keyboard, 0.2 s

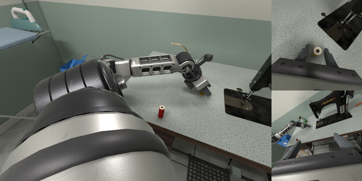R 358 183 -39, 15 38 91, 93 24 -26, 110. L 315 391 459, 66 74 14, 20 1 -98, 50. Camera 421, 0 66 76, 100 0 0

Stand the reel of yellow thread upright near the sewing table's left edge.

L> a1 r1 x40
